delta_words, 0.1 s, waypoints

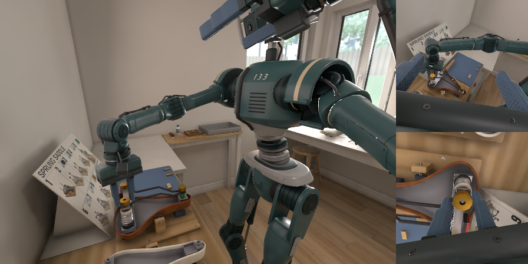R -222 334 469, 1 100 0, -74 0 -67, 31. L 59 -69 357, -67 32 67, 71 3 70, 110. Base. Camera 480, -1 28 96, 100 2 0

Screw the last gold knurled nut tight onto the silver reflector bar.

R up 1 tipnear 1 ccw 31 L down 1
